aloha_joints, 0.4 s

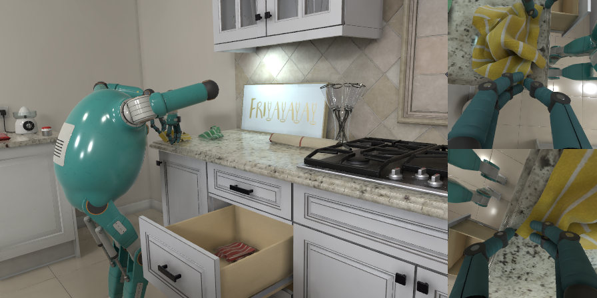R joints 119 38 -80 116 -80 82 -108, 352 25 931, 0 1 -100, 86 51 1, 24, tips 0 -21 146, 12 20 146, -12 19 146. L joints 102 103 -77 131 -58 59 -130, 372 213 964, 1 -47 -88, -100 -9 3, 0, tips 0 10 146, 12 -5 147, -12 -5 147. Torso joints 422. Base. Camera -569 -1666 1242, 58 79 -19, 80 -60 -3
[1.775, 1.790, -1.344, 2.284, -1.020, 1.036, -2.266, 0.00, 0.000, 0.010, 0.146, 0.012, -0.005, 0.147, -0.012, -0.005, 0.147, 2.081, 0.668, -1.392, 2.020, -1.403, 1.432, -1.890, 0.19, 0.000, -0.021, 0.146, 0.012, 0.020, 0.146, -0.012, 0.019, 0.146, 0.422, 0.000, 0.000, 0.000]

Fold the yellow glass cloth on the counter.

[1.776, 1.789, -1.343, 2.284, -1.019, 1.037, -2.266, 0.00, 0.000, -0.019, 0.128, 0.012, 0.017, 0.134, -0.012, 0.016, 0.135, 2.079, 0.663, -1.394, 2.007, -1.403, 1.433, -1.898, 0.09, 0.000, -0.014, 0.146, 0.012, 0.013, 0.147, -0.012, 0.013, 0.146, 0.422, 0.000, 0.000, 0.000]
